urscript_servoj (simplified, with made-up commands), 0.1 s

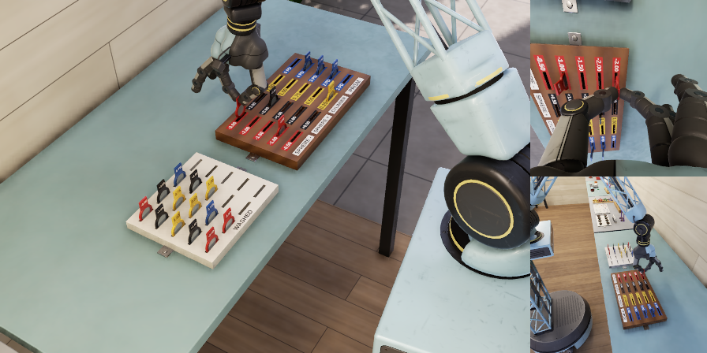R joints 23 38 -10 104 16 33 -36, 654 -344 89, 11 -2 -99, 98 -14 11, 0, tips 0 -12 175, 30 95 176, 0 9 178, -30 94 176. Torso joints 542. Camera 69 738 996, 32 -65 -69, -91 -41 -4
servoj([0.4045, 0.6643, -0.1794, 1.8206, 0.2783, 0.5780, -0.6272])
rq_move(255)
set_thumb([0.000, -0.012, 0.175])
set_index([0.030, 0.095, 0.176])
set_middle([0.000, 0.009, 0.178])
set_ring([-0.030, 0.094, 0.176])
set_torso([0.542])

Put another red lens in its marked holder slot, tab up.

servoj([0.4092, 0.6785, -0.1736, 1.8217, 0.2819, 0.5622, -0.6311])
set_thumb([0.000, -0.004, 0.172])
set_middle([0.000, -0.004, 0.172])
